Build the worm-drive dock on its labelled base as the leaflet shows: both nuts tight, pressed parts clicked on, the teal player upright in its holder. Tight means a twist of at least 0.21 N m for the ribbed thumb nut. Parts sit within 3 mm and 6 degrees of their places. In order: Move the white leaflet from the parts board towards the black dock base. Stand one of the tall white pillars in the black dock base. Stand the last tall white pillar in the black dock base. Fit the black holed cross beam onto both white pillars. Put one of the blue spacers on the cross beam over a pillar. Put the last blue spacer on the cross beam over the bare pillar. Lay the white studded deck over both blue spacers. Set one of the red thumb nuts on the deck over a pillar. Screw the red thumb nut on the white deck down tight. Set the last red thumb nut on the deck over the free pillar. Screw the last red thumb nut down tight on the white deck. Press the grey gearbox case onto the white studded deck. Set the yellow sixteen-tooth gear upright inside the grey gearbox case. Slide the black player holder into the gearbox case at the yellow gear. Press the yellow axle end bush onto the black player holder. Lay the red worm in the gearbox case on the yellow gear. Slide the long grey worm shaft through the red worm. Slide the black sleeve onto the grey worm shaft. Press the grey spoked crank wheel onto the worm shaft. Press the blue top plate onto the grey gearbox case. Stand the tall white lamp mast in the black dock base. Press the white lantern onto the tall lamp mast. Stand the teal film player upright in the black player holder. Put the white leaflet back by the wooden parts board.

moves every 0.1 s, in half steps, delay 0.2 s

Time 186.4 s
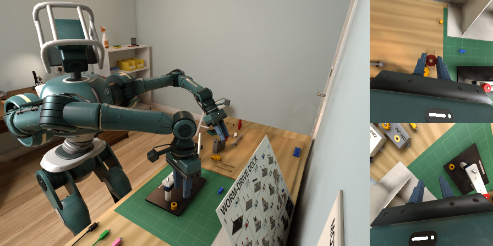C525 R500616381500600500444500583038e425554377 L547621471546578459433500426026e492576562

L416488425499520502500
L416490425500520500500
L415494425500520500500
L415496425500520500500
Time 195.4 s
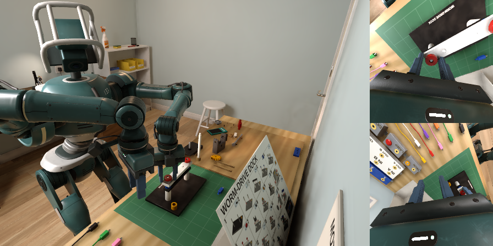C525 R471601364500600499444501583038e396542360 L488632413500600500595500532038e499573487

L500500500500392500500
L500500500500392500500
L500500500500390500500
L500500500500390500500
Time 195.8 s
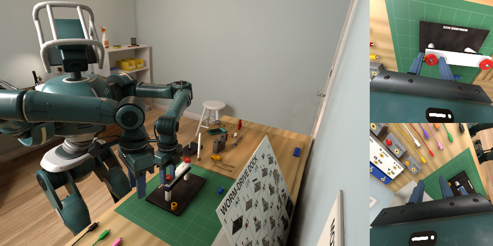C525 R471601364500600499444501583038e396542360 L488632413500600500552500586038e499572486

L500500500500392500500e497484501
L500500500500392500500
L500500500500390500500
L500500500498390499500
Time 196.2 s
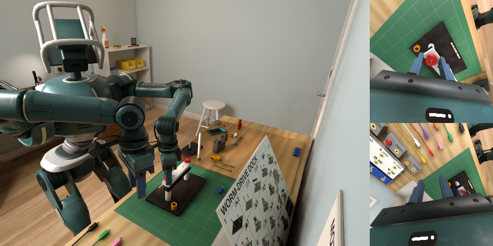C525 R471601364500600499444501583038e396542360 L488632413500600500472500596038e498570486

L500500500498390499500
L502500501500390500500
L502500501500392500500
L500500500500392500500
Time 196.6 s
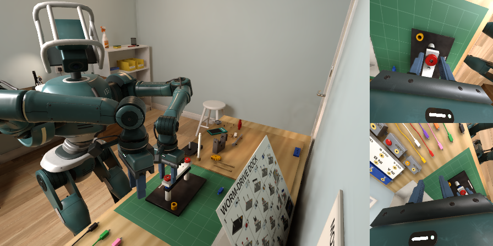C525 R471601364500600499444501583038e396542360 L488632413500600500410501543038e498568486

L498500499500392500500
L500500500500390500500
L500500500500390500500e494480498
L500500500500392500500
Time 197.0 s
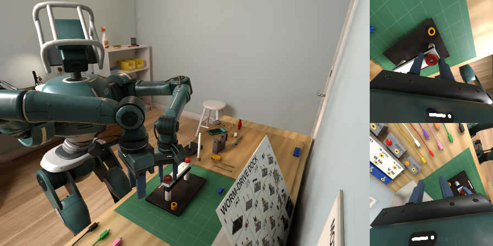C525 R471601364500600499444501583038e396542360 L488632413500600500412500453038e498566486

L500500500500392500500
L500500500500390500500
L500500500500398500500
L500500500501438498500
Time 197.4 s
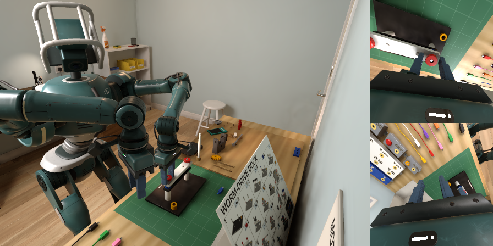C525 R471601364500600499444501583038e396542360 L488632413500600500465500406038e497563485

L500500500501478498500
hold
L500500500500500500484
hold
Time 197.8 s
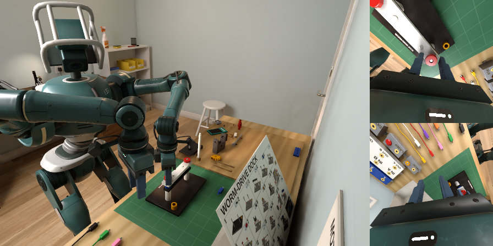C525 R471601364500600499444501583038e396542360 L488632413501600500513500401038e496561485

hold
hold
L500500500500508500500
L500500500500546500500
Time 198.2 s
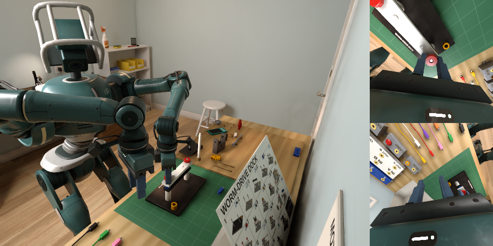C525 R471601364500600499444501583038e396542360 L488632413501600500514500401027e496561485

L500500500499588502494
L500500500500606500500
L500500500500608500500
L500500500500610500500
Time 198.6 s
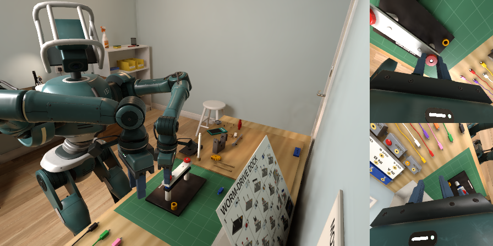C525 R471601364500600499444501583038e396542360 L488632413501600500479500402027e497563485

L500500500502610501500
L500500500502610501500
L500500500500608500500e502506501
L500500500500608500500
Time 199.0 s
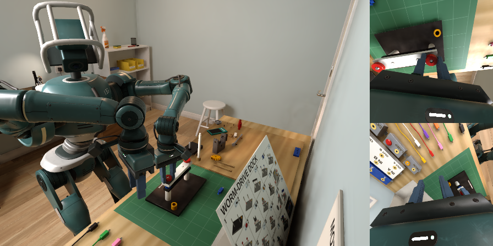C525 R471601364500600499444501583038e396542360 L488632413500600500414500449027e498566486

L500498500500610500500
L500498500500610500500
L500498500500610500500
L500498500502610501500
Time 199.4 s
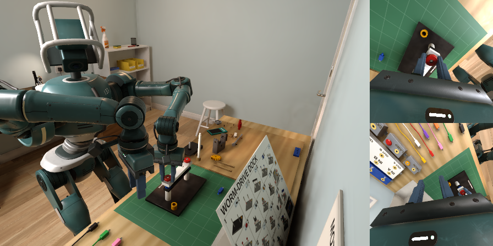C525 R471601364500600499444501583038e396542360 L488632413500600500404501530027e498568486

L500498500502608501500
L500498500500608500500
L500498500500610500500e500500500
L500498500502610501500
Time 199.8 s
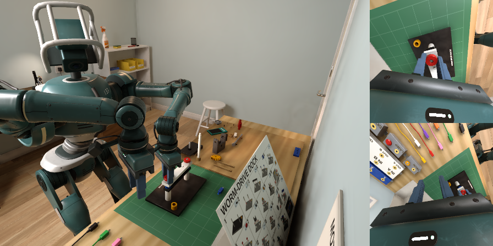C525 R471601364500600499444501583038e396542360 L488633413500600500457500590027e499571486

L500498500501610498500
L500498500500610500500
L500498500502608501500
L500498500501608498500
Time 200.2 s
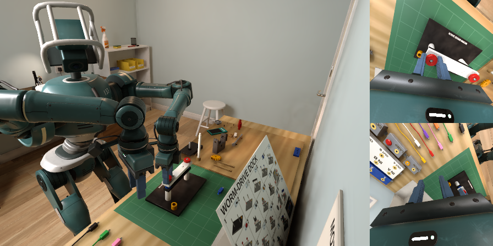C525 R471601364500600499444501583038e396542360 L488633413500600500548500588027e499573487

L500498500500602500511
L500498500500564500500
L500500500501522498500
hold
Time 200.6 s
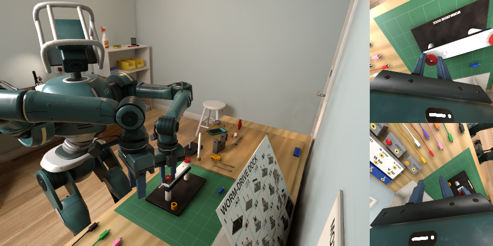C525 R471601364500600499444501583038e396542360 L488632413500600500593500536032e499574487

hold
hold
L500500500500454500500
L500500500500408500500e498488499
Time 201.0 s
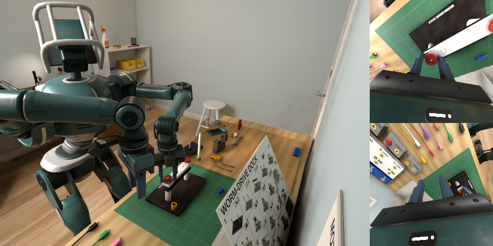C525 R471601364500600499444501583038e396542360 L488632413501600500596499527038e499574486

L500500500500392500500
L500500500500390500500
L500500500499390502500
L500500500498392499500
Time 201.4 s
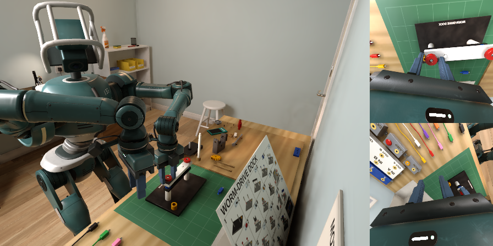C525 R471601364500600499444501583038e396542360 L488632413501600500568499573038e499572486

L500500500500392500500
L499500502500390500500
L502500501500390500500
L500500500498392499500e498486499
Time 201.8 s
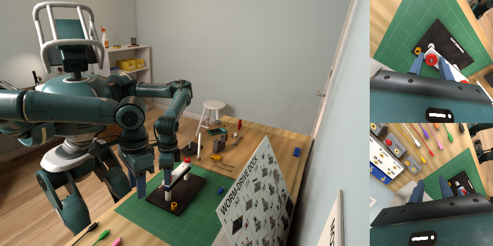C525 R471601364500600499444501583038e396542360 L488632413500600500482500598038e499571486

L500500500498392499500
L500500500500390500500
L500500500500390500500
L500500500500392500500
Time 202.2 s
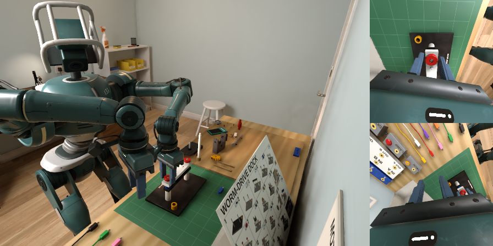C525 R471601364500600499444501583038e396542360 L488632413500600500415500553038e498569486

L500500500500392500500
L500500500498390499500
L500500500498390499500e496480500
L500500500500390500500
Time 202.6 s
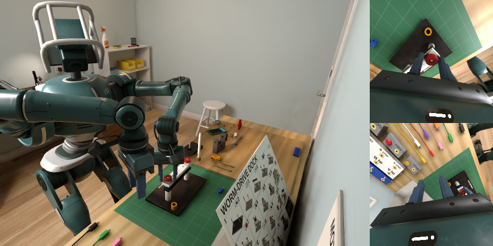C525 R471601364500600499444501583038e396542360 L488632413500600500401500483038e498568486

L500498500500390500500
L500500500500392500500
L500500500500392500500
L500500500500398500500
